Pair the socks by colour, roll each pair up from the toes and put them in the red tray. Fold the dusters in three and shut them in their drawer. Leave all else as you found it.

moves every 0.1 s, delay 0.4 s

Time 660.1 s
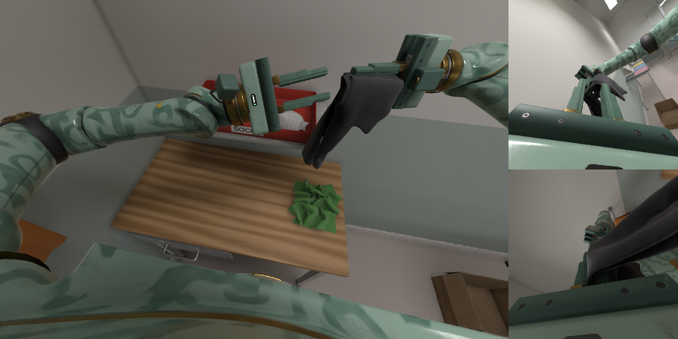C554 R541542329400500496501598478005e616552263 L526543321598479504518569430026e400559309 E511554

L498511501478502505500e499492501
L499510500481502504500e498494500
L498509499484501503500e498496500
L498507499486501503500e498495500
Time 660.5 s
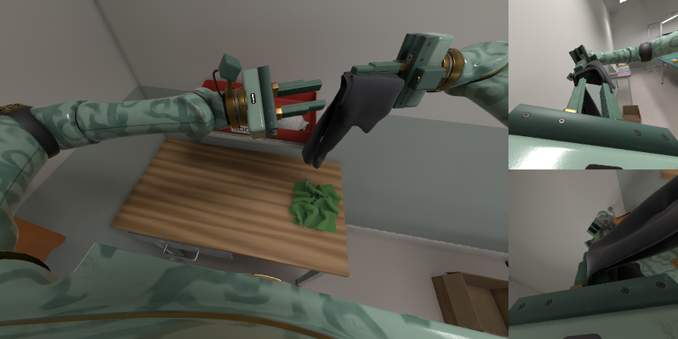C554 R541542329400500496501598478005e616552263 L525549322599489506509538408026e399556309 E511554

L498505499488501503500e499496501
L499503500491501502500
L499503499494500501500
L500502499497500501500
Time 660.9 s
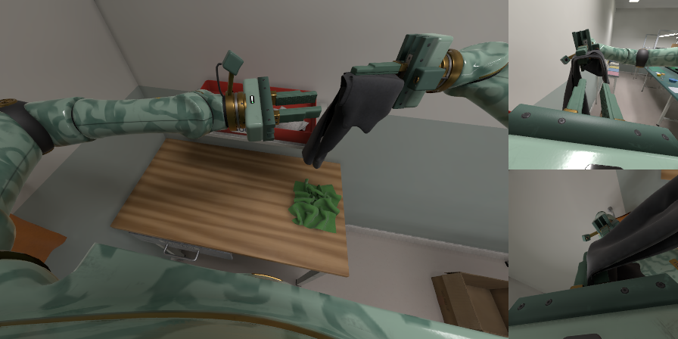C554 R541542329400500496501598478005e616552263 L525553322600496505506512401026e398554309 E511554

R500499499
hold
hold
hold
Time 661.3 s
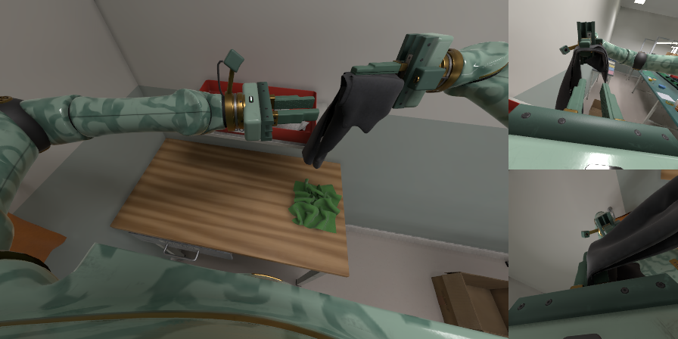C554 R541542329400500496501598478005e616552263 L524555322600500505505500400026e398552309 E511554

R499500499503500500500 L499499499500500500505
R499500499506500500500
R499501499510500501500
R499501499512500501500 L500500500
R499501499515500501500
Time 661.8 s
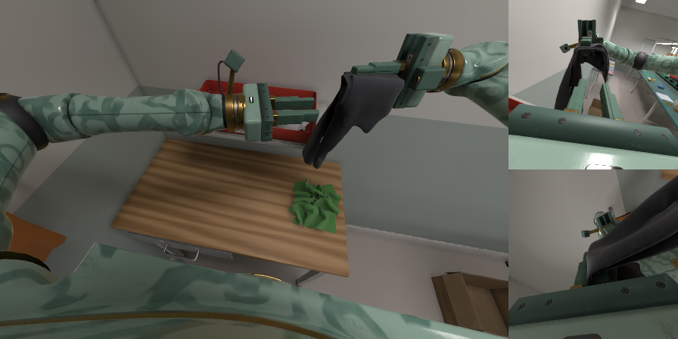C554 R541542329400500496501598479005e616552263 L524555322600500505505500400031e398552310 E511554

R498502499517499501500
R498502498518499502500
R498502498518500502500
R498502498518500501500
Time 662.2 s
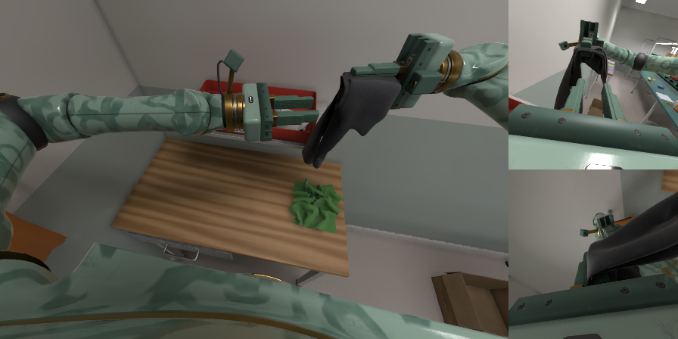C554 R541543329400500496500600497005e616554263 L524555322600500505505500400031e398552309 E511554

R498502499518500501500
R499501499518500502500
R498502499518500502500
R498502498518500501500
